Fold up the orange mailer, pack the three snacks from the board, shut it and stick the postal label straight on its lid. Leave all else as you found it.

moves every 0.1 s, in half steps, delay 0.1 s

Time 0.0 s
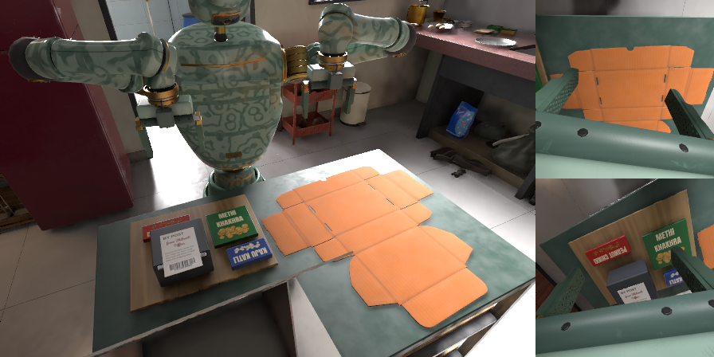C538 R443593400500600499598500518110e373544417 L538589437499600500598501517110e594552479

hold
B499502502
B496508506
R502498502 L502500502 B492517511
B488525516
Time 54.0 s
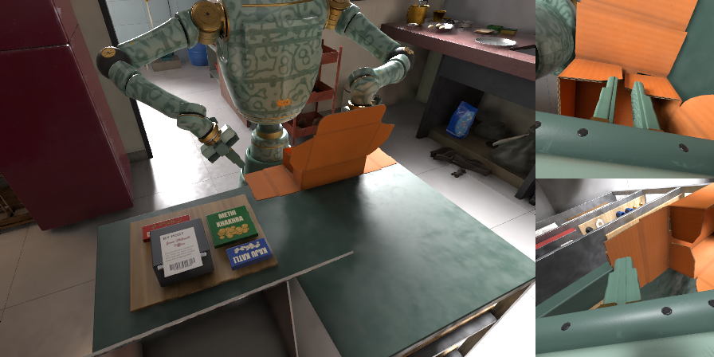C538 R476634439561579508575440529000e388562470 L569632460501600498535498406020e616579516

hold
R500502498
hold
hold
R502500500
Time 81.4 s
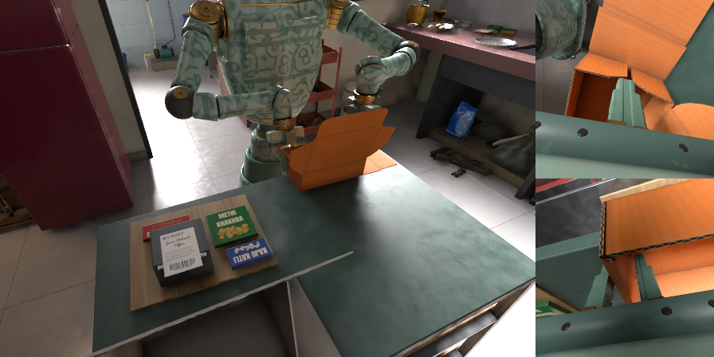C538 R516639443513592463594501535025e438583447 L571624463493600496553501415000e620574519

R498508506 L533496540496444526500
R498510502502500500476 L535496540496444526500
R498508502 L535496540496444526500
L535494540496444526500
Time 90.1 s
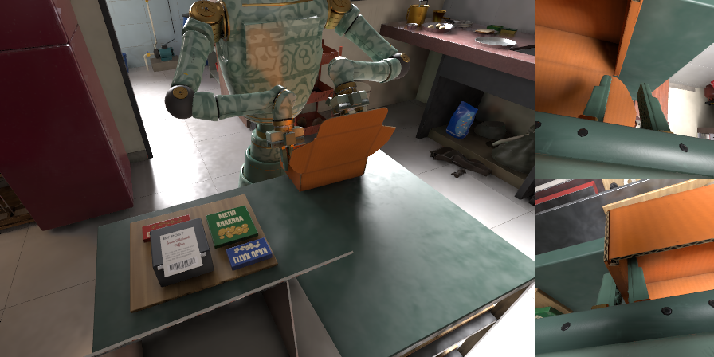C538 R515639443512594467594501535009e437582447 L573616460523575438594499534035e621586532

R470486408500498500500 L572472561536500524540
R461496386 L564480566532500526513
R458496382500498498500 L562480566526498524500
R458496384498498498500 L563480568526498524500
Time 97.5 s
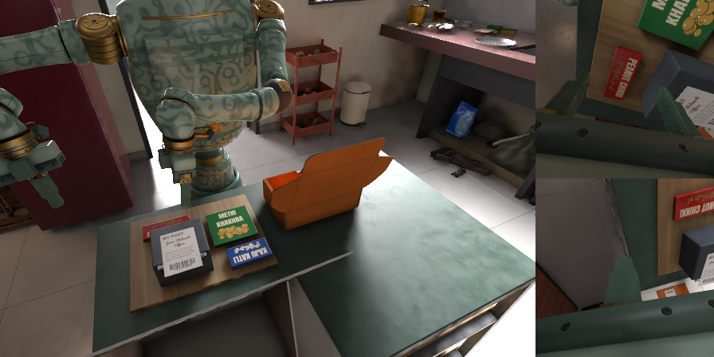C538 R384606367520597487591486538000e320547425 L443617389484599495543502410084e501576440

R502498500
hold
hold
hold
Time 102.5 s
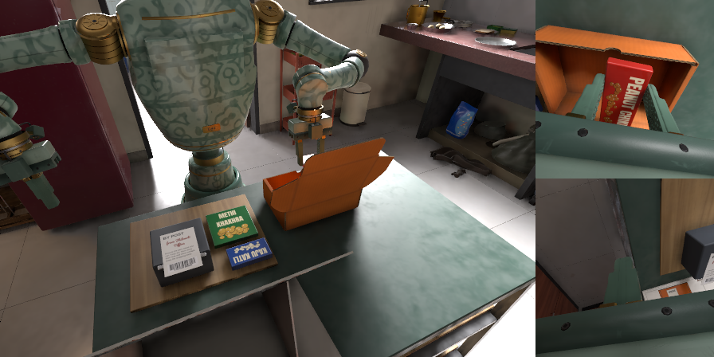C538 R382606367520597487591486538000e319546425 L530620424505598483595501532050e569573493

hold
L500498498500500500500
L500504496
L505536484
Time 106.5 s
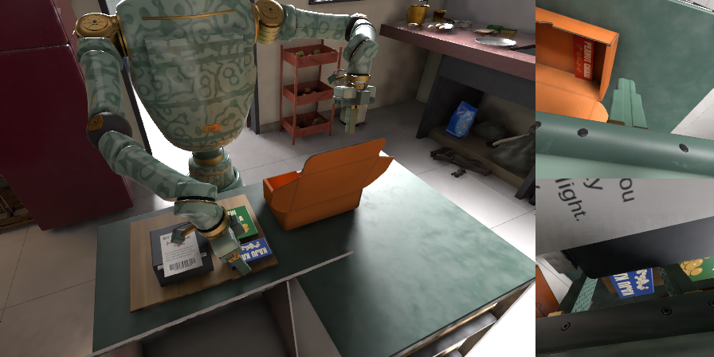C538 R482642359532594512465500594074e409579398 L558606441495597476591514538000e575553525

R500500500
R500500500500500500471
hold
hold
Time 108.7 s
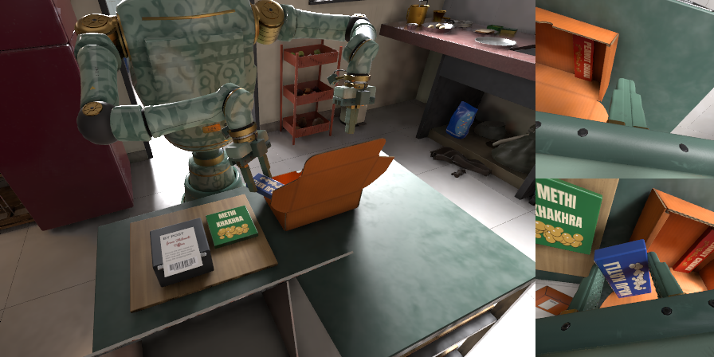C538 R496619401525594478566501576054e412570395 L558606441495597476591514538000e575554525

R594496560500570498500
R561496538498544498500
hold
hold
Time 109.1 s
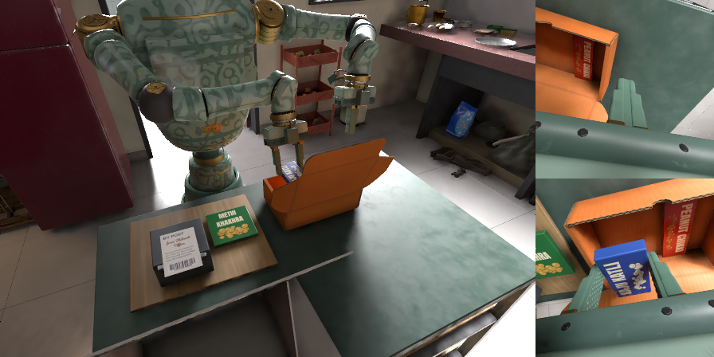C538 R514619413512594468592501538054e438566409 L558606441495597476591514538000e575554525

hold
hold
R500498502500502500500
R506520496
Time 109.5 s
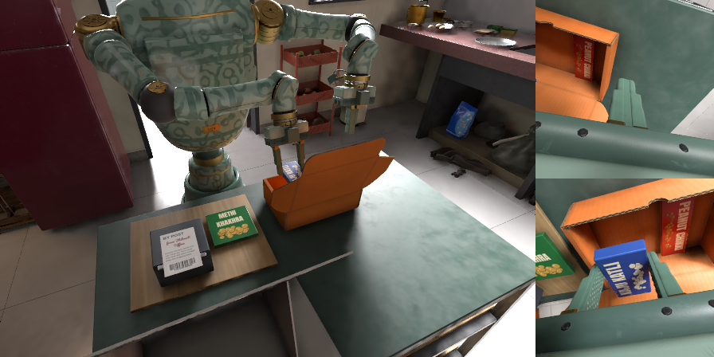C538 R514619413513594468593500538054e438566409 L558606441495597476591514538000e575554525

R515558487
R517584485
R509590489
R504578494
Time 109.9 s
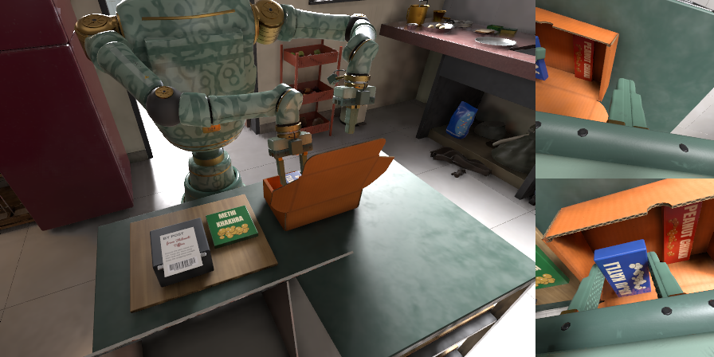C538 R517629410511594468593501536054e439571413 L558606441495597476591514538000e575554525

R502558496
R502536494
R502522494
R502510496500498500512
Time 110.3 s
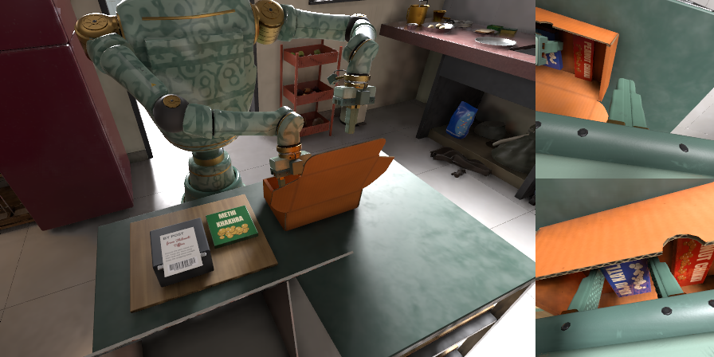C538 R517642409512594468593501536054e440577417 L558606441495597476591514538000e575554525

hold
hold
R500500500
hold
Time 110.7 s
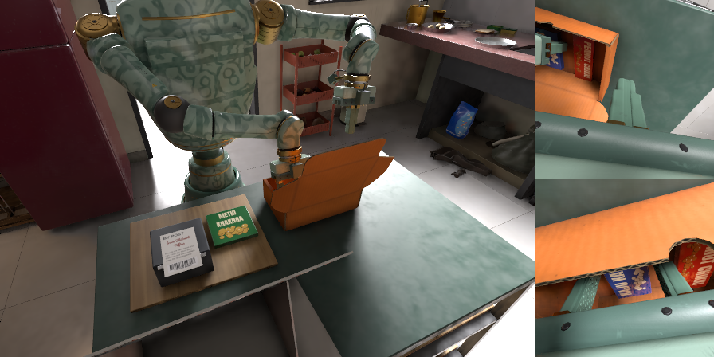C538 R518644408512594468593500537066e440578418 L558606441495597476591514538000e575554525

R498496500
R498482502
R498460502
R497432508 L492500495
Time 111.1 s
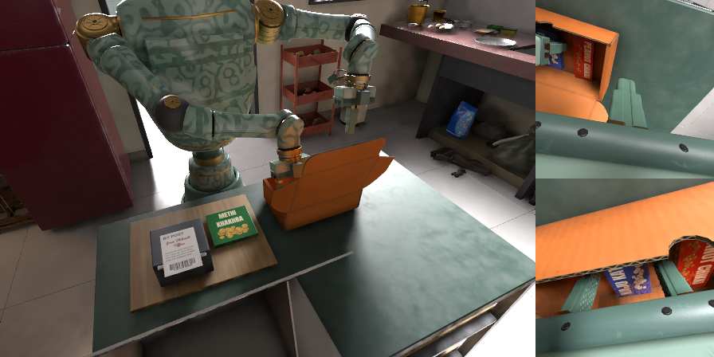C538 R518642408512594468593500537066e440577417 L558606441495597476591514538000e575554525

R493406518500502500500e496458472 L479504487
R477402518502502500460e485454461 L454510469
R456420503504500500460 L425518449
R430452478506500500460 L403522432500502500500
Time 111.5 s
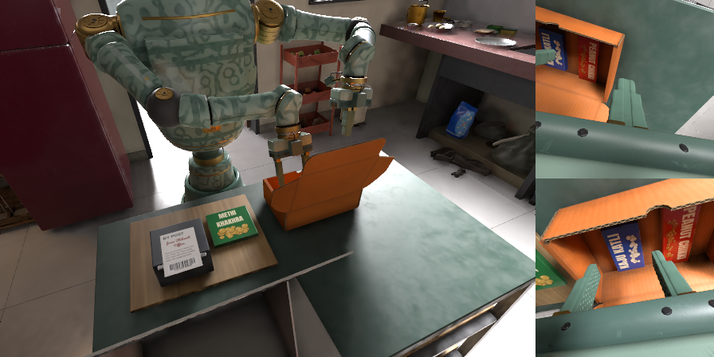C538 R516625411513594468593500537065e438570411 L553607438495597476591514538000e575557521

R407482458508502497467 L397522427
R392500447510502497500 L397522429498502500500
R388506445510502497500 L397522431498502500500
R386506445510502497500 L397522433
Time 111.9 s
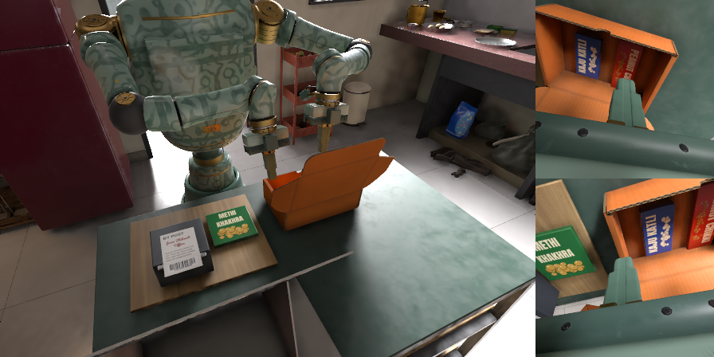C538 R498619404515595473593496537000e420569398 L533612423495597476592514537000e571569499

R386508445510502497500 L399522430498502500500e445540397
R388508445510502497500 L399522430e435538402
R388506445510502499500 L397522433500502500500e428532406
R388504445510502497500 L399522432
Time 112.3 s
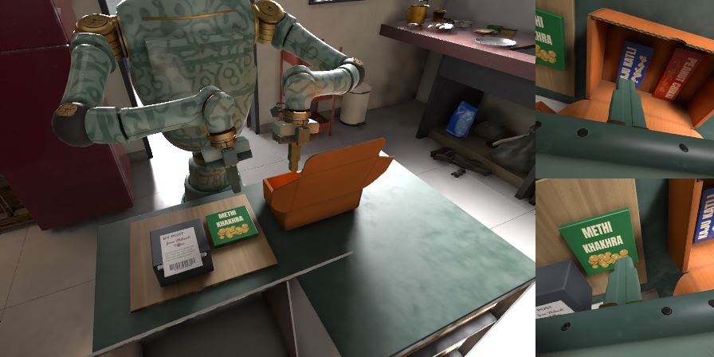C538 R475621393518596479593490535000e394570391 L512617409494597476592514536000e560577477

R388506447510502497500 L399522432498502500500
R413508460508502497500 L420518447
R457504479 L460508475
hold
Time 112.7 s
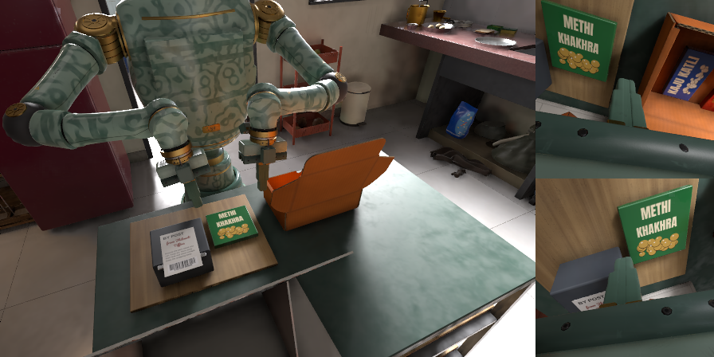C538 R453622382520597485593486533000e370570393 L491621395495597477593513535000e544581460

hold
hold
L498500500
R498498500
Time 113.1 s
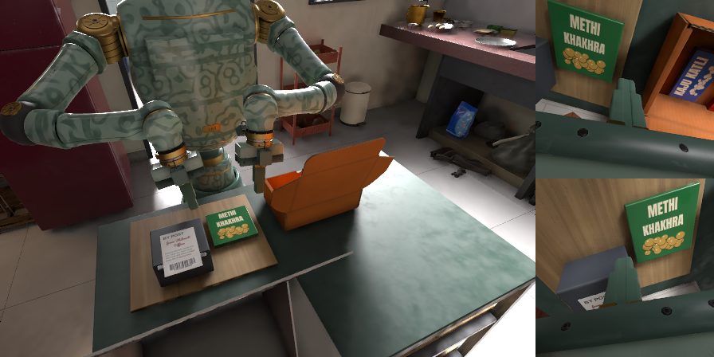C538 R452622381520597485593486533000e369570393 L491622395494597476593514535000e543581459

hold
L500500500
hold
hold
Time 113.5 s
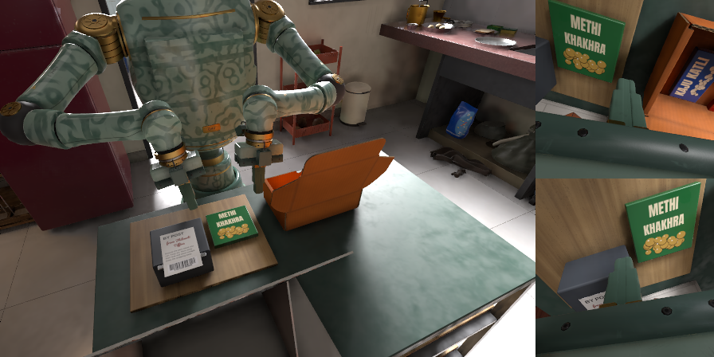C538 R452622381520597485593486533000e369570393 L491622394494597476593514535000e543581459

hold
R506544502 L496542500500502500500
R510586501500498500500 L492582501500504500500
R510594503 L492592501
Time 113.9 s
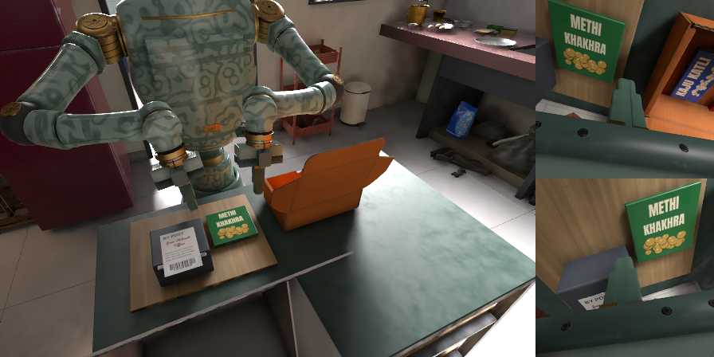C538 R453625381520597485593486533000e369571393 L490625394494597476593514534000e542582460

R506572502 L494570500
R506548504 L494548500
R506532504 L492532501
R510516505 L488516497
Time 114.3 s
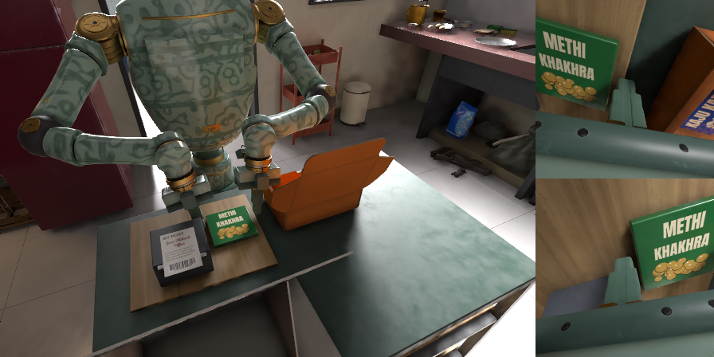C538 R454641381520597486593486534000e372580397 L489640394494597476593514533000e539590463

R512506505 L486506495
R514500507 L484500495
R514500507 L486500497
R514500507 L486500497
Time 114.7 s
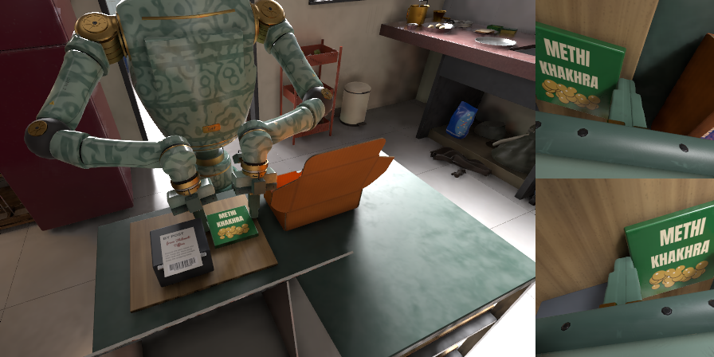C538 R456643382519597485593487534000e374581397 L487643393494597476593514533000e536591462

hold
hold
R512494505 L488494497
R512486505 L488486497
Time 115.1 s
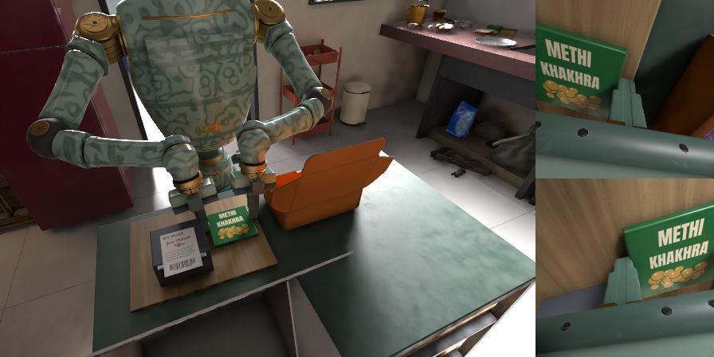C538 R457643382518597485593488533000e375581397 L486643393496597476593512534000e536591461

R512466507 L486466497
R511446509 L486446499
R513424509 L488424499
R521414511 L494414502
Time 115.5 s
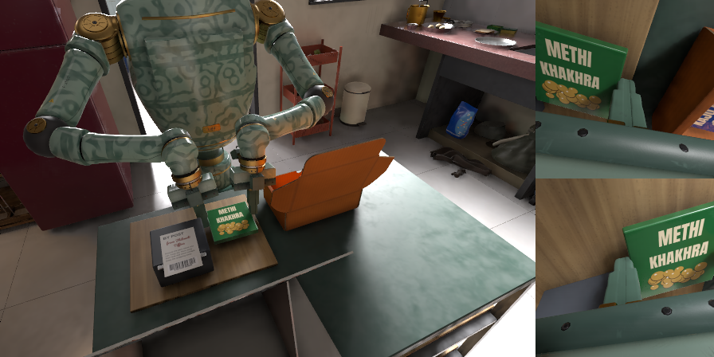C538 R457637382518597484593488533000e375579395 L487637393496597476593512534000e537589460

R543430521 L517430515
R569458538504498496500 L542458529
R587482548 L563482540
R598490554504496496500 L573492545500500506500
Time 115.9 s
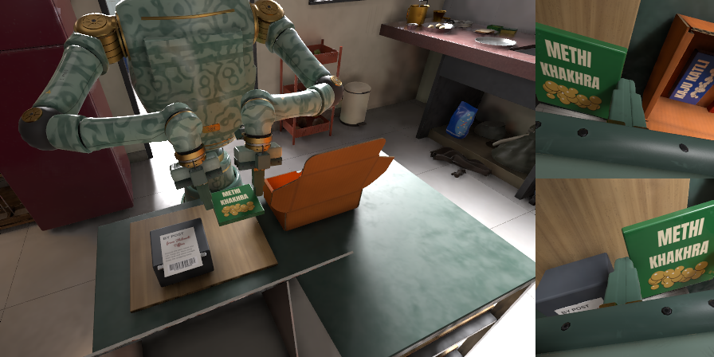C538 R463624385518597484593488534000e381572392 L492624396496597476593512534000e544582461

R600496558 L577496547e559502570
R600496558502496494500 L575496549498498504500
R602496556 L577498549
R602494556 L577498549
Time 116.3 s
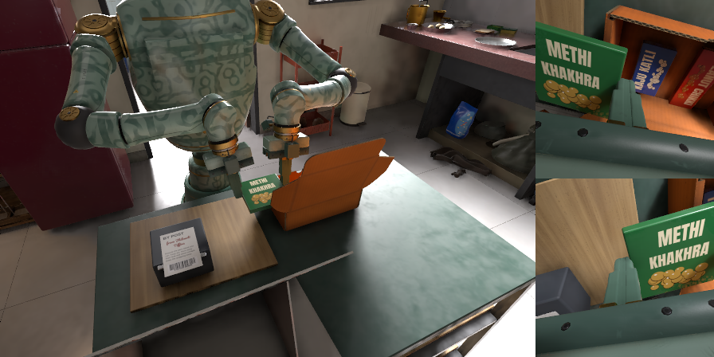C538 R481624394518597485593489535000e400573393 L510623406496597476593512535000e557581475

R600494558502496496500 L577498549500500504500
R600494558e593506544 L577498549
R600494558502496494500 L577498547
R594496554 L571498545500500506500
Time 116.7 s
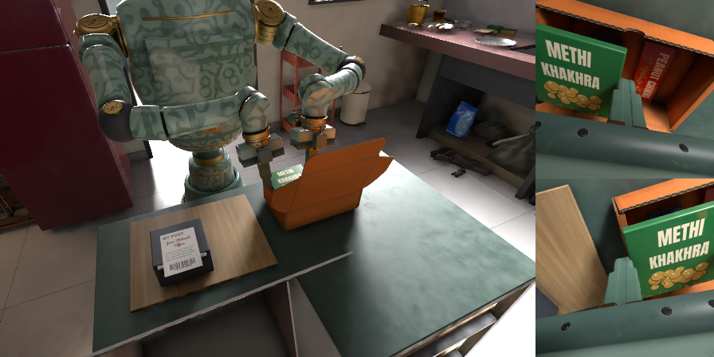C538 R500624404517597485593489536000e419572399 L529623416497597476592512536000e566577492

R563496538 L540498527
L507498510498500504500
hold
R507496508
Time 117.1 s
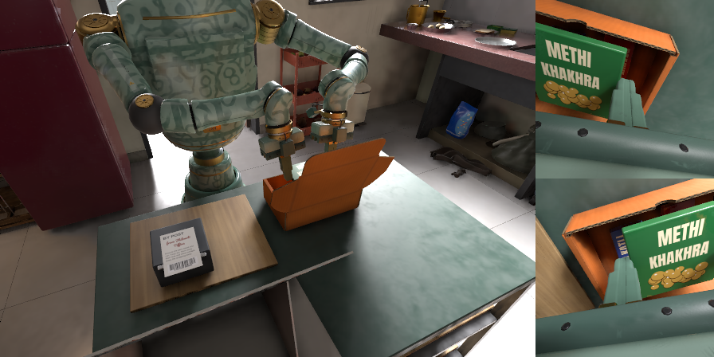C538 R512624411518597485592489537000e430572406 L541623422496597476592512537000e570573502

hold
R511502509 L488504495
R512528493 L489530483
R513558481 L492560468
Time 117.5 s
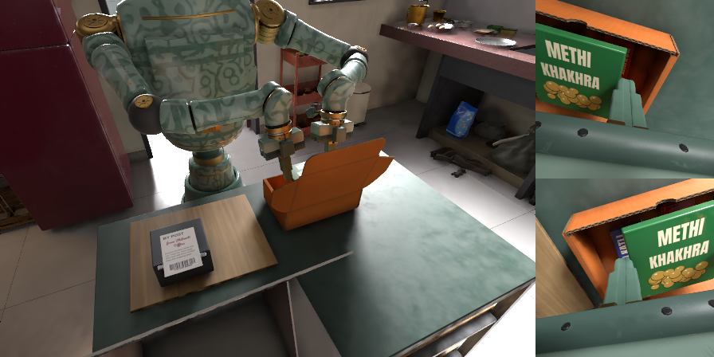C538 R512624410518597485592488537000e430572406 L541623422497597476592512537000e570573502

R515566481 L492570468
R515558487 L492560476
R516540493 L491542483
R514524495 L491526485
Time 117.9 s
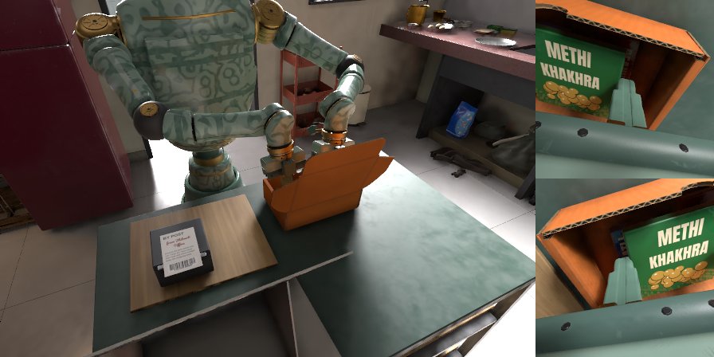C538 R513637405518597486592488537000e431578409 L542636417497597476592512537000e567580499

R512510499 L491512487
R510502501 L491504491
R498500498 L496500496
R486496495 L502500500
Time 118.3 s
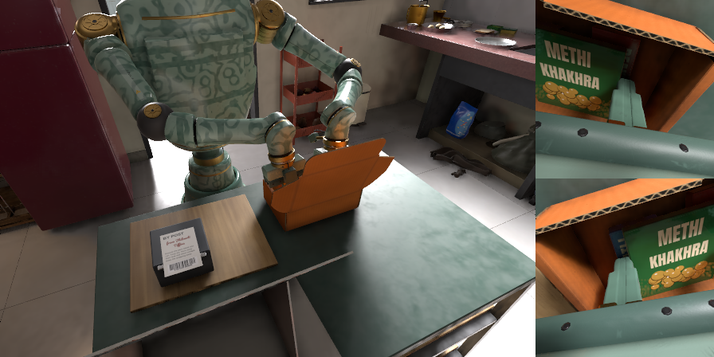C538 R514640403519597486592488537000e432579411 L543640415497597476592512537000e565582497

R484480495 L510498503
R486458499 L514492507
R491428511 L510480507
R485408517500498500540 L504466506
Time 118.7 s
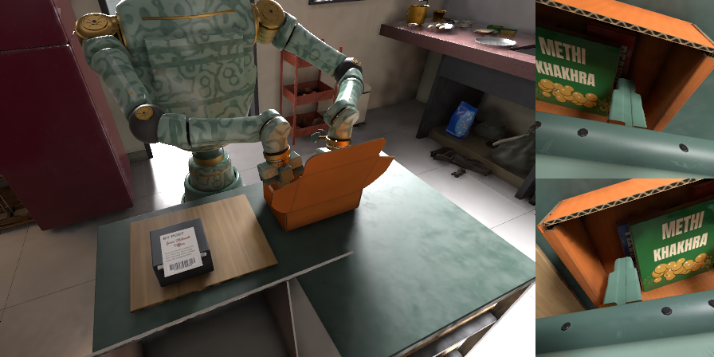C538 R511636402520597486592486537000e428578407 L545639415495597475592514536000e566581499

R459416513498494500540 L498452506
R426440501498488498531 L495442510502500500500
R399464491496484496500 L493432512
R383480486496480496500 L487430515500502500540
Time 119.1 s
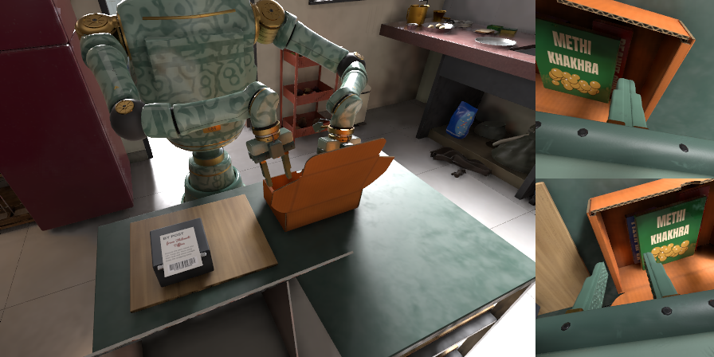C538 R503620405522596486590485542047e419573399 L545630417495597475592514536000e568577500

R377488484496478496500 L469442518496510500540
R377488484496478496500 L449458519492520501528
R377486484496478496500 L433470520490526501500
R375486484496478496500 L425476521490528501500
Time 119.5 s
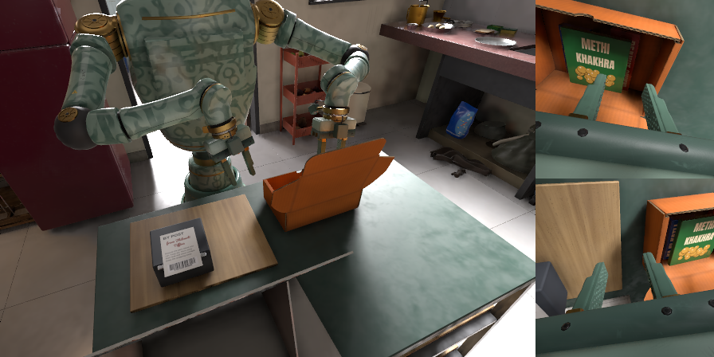C538 R479616401529595485582484555047e393573392 L539619421493596473594515529047e571572502

R375488484496478496500 L423480521488530501500e496512502
R377488484494478496500 L423480521488530501500e494516500
R377488484494478496500 L423480521488530501500
R385488485496480496500 L429480519490528501500
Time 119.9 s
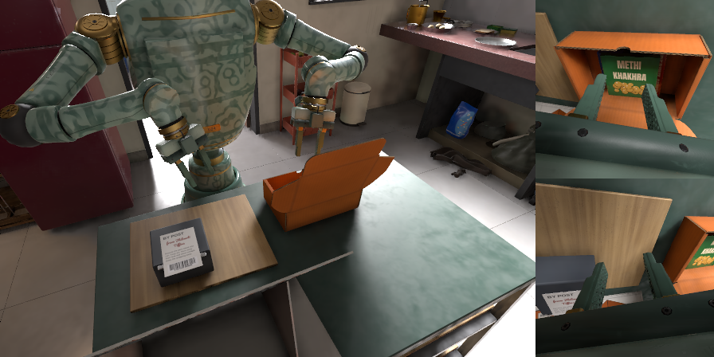C538 R453613398535593486571483568047e363571395 L523614425487594467598516507047e570573503

R425492491498486498500 L455488513494518500500
hold
R498500500
hold
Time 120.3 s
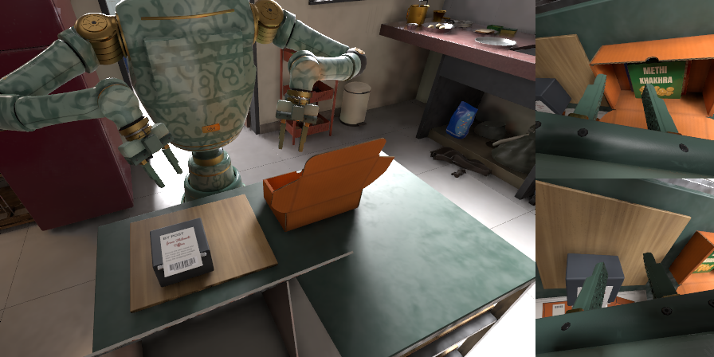C538 R437611396538592488564484575047e344566403 L513611428483592464599516493047e569575501

hold
hold
hold
L500498502
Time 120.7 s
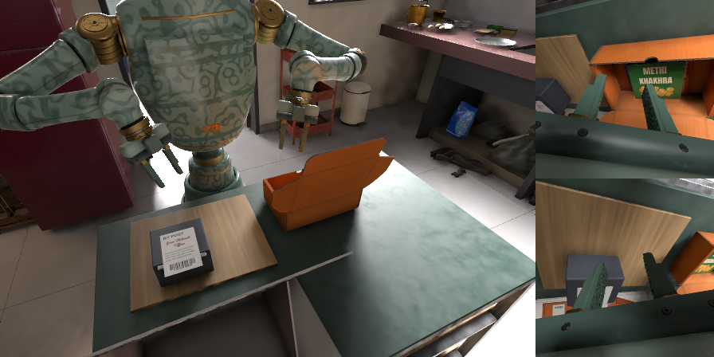C538 R437612396538592488564484575047e344566403 L513612428482592465598516493047e569575501

hold
hold
hold
L500500500
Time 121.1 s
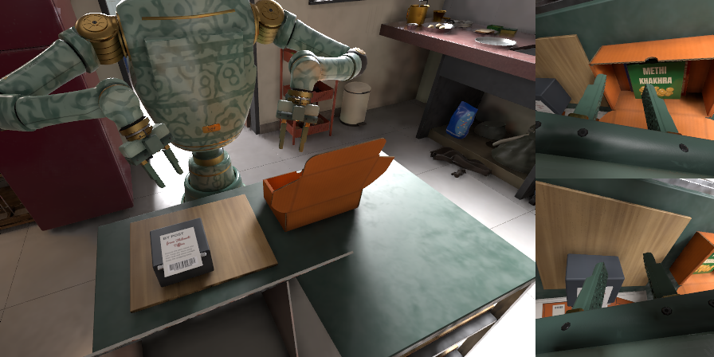C538 R437612396537592488564484575047e344566403 L513611428482592465598516494047e570575501

B500505500
B499515499
B497526499
B496535499
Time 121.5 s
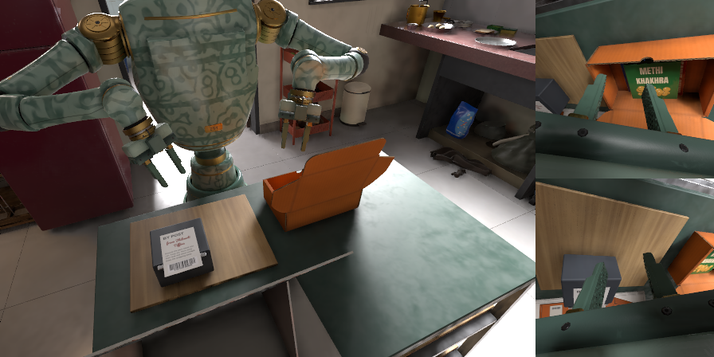C538 R440612397538592488564484575047e347566404 L516611429483592465598516493047e572575502

B496542498
B496548497
B496552497
B495553498
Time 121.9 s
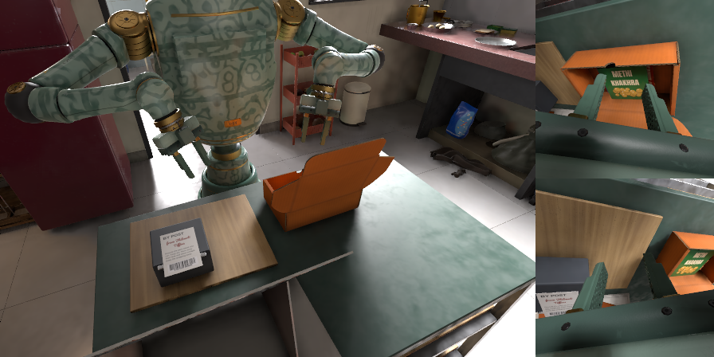C538 R456612406537592488564484575047e361566413 L532611438482592465598516493047e587575510

B495551498
B496546498
B497539498
B497530498
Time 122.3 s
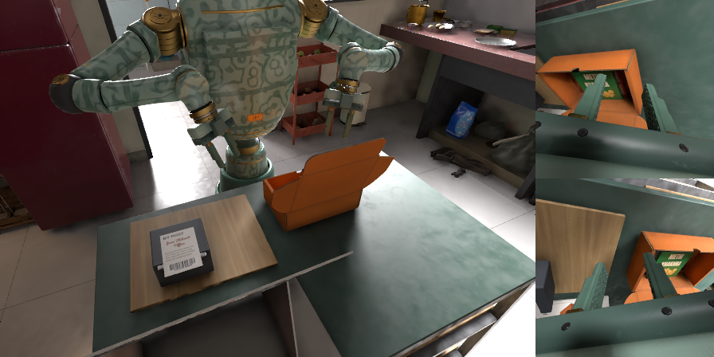C538 R474611416537592487565484574047e379566423 L551611447482592465598516492047e606575519

B498521499
hold
hold
hold
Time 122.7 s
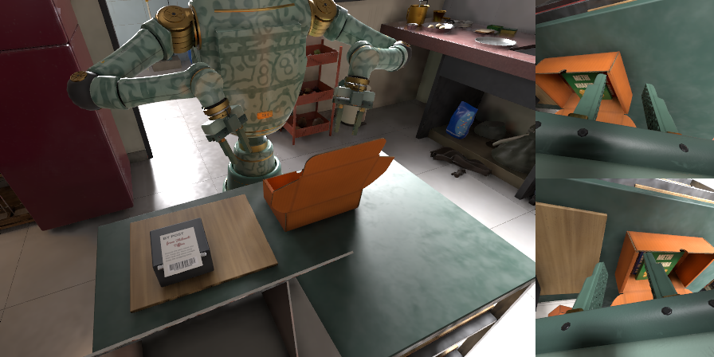C538 R480611419537592487565484574047e387566427 L557611450482592465598517492047e614575522

hold
hold
hold
hold
